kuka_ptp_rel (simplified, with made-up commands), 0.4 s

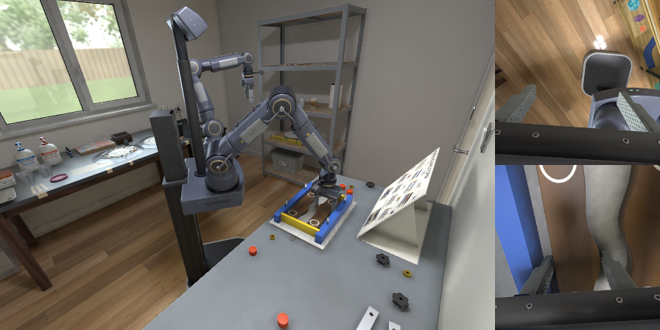R joints 11 42 -12 95 -18 38 138, 475 -350 34, 0 0 -100, -59 81 0, 64. L joints 8 -10 8 93 -19 97 -2, 311 319 414, 0 0 -100, 0 -100 0, 110. Torso joints 573. Base. Camera 20 -1053 653, 16 88 -44, 98 -21 -6

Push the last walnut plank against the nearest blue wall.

R: PTP_REL {A1 -0.93, A2 -2.46, A3 -0.15, A4 0.44, A5 0.29, A6 2.16, A7 -0.20}
